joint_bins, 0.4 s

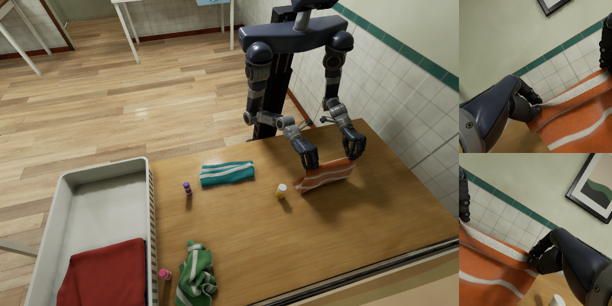R joints -5 5 -10 114 -10 -37 17, 555 -97 977, 70 17 -69, 70 1 71, 3, tips 19 37 124, 21 54 127, 4 56 126, -13 48 122, -28 49 109. L joints 51 17 -77 114 -22 -42 43, 554 86 977, 70 -18 -69, -70 0 -71, 1, tips 14 -36 124, 22 -51 126, 4 -54 128, -13 -48 122, -27 -49 109. Torso joints 555. Base. Camera 931 -574 1733, -58 15 -80, 26 97 -1

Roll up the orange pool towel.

130 134 131 91 127 166 132 0 128 128 128 128 128 128 128 128 128 128 128 128 128 128 128 111 129 146 92 107 162 151 0 128 128 128 128 128 128 128 129 128 128 128 128 128 128 128 128 128 128 128
